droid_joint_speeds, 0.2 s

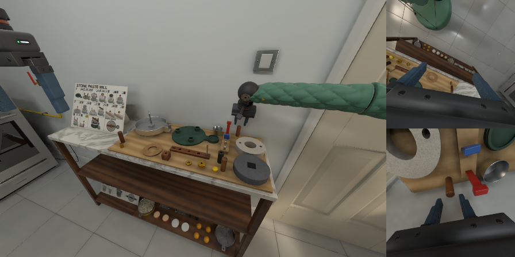R joints 109 47 -105 109 -100 80 -102, 808 -219 103, 36 -10 -93, 25 97 0, 40. L joints 156 75 -108 135 136 -110 66, 375 346 354, 0 0 -100, 0 100 0, 110. Torso joints 444. Camera 148 7 447, 86 5 -51, 6 -100 0

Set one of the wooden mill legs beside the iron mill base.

[-0.05, -0.02, -0.15, 0.02, -0.11, -0.16, 0.08, 0.64, 0.00, 0.00, 0.00, 0.00, 0.00, 0.00, 0.00, 0.00, -0.002]
